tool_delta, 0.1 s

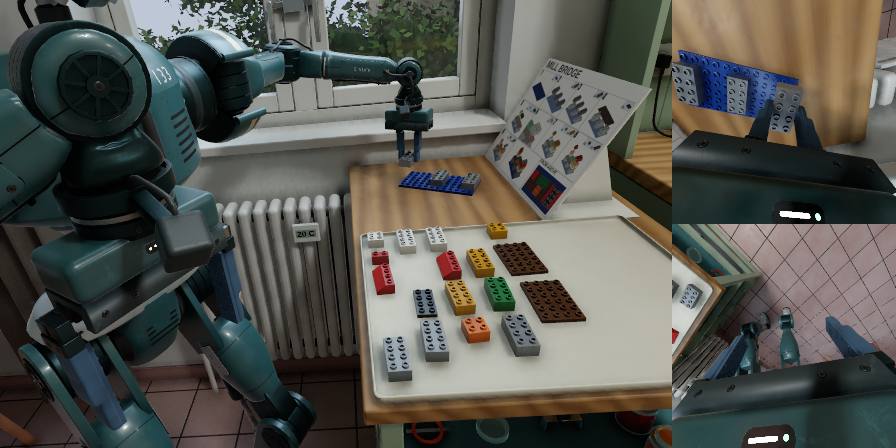R -148 239 253, 0 100 0, -53 0 -85, 110. L 156 387 1068, -1 100 -2, -88 0 47, 30. Base. Camera 1315, -4 47 88, 100 9 0

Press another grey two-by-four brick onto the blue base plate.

R500500500 L484504513500498501470 B500500500
